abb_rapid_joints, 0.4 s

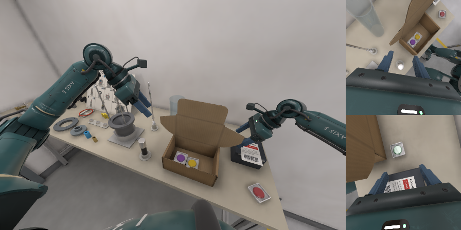R joints 71 50 -71 88 -82 73 -46, 529 -200 113, 9 46 -88, 98 -18 1, 84. L joints 65 52 -38 112 -85 96 -13, 444 189 270, 19 -46 -87, -93 -38 0, 53. Torso joints 331. Base. Head 13 37. Camera 114 19 512, 78 17 -60, 22 -98 0
T_ROB_R: MoveAbsJ [70.8,50.0,-70.9,87.9,-82.5,73.3,-46.5], vmax, fine, tool0;
T_ROB_R: g_MoveTo 84.0;
T_ROB_L: MoveAbsJ [65.4,52.3,-37.5,112.1,-84.9,96.2,-13.0], vmax, fine, tool0;
T_ROB_L: g_MoveTo 53.1;
Set_torso [330.5];
Set_base [0.0,0.0,0.0];
Set_head [12.5,37.2];

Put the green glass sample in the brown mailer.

T_ROB_R: MoveAbsJ [69.5,39.7,-72.6,84.3,-86.3,68.8,-41.0], vmax, fine, tool0;
T_ROB_L: g_MoveTo 52.6;
Set_base [-0.1,0.1,0.0];
Set_head [12.4,37.2];
